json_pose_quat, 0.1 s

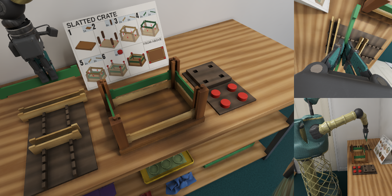R 820 155 1006, 1 0 -100, -97 26 -1, 6. Base. Camera 213 162 1361, 60 -37 -71, -60 -79 -9
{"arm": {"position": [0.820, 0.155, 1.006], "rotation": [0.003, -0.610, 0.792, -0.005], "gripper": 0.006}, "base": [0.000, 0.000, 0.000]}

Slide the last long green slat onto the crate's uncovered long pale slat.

{"arm": {"position": [0.783, 0.126, 1.021], "rotation": [0.000, -0.610, 0.792, -0.003], "gripper": 0.000}}
